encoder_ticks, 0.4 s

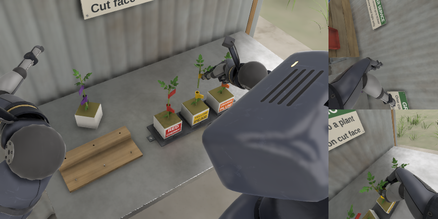R joints 20 51 -14 129 22 -88 118, 545 -312 212, 63 40 -67, 42 -90 -14, 0, tips 15 40 123, 17 49 125, 6 45 63, -10 43 56, -22 42 51. L joints 56 30 -14 141 20 -106 144, 512 204 508, 83 -55 11, -55 -75 38, 96, tips 15 12 123, 21 -106 124, 4 -106 125, -13 -107 122, -28 -104 102. Torso joints 712. Camera 1 228 858, 56 -39 -73, -55 -83 2
2276,2628,1887,3518,2299,1043,3386,0,15,40,123,17,49,125,6,45,63,-10,43,56,-22,42,51,2686,2389,1890,3652,2274,842,3689,96,15,12,123,21,-106,124,4,-106,125,-13,-107,122,-28,-104,102,712

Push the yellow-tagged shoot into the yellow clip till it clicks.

2265,2627,1883,3516,2284,1053,3387,0,22,69,108,23,19,106,6,45,63,-10,43,56,-21,41,51,2686,2389,1890,3652,2274,842,3689,96,15,12,123,21,-106,124,4,-106,125,-13,-107,122,-28,-104,102,712
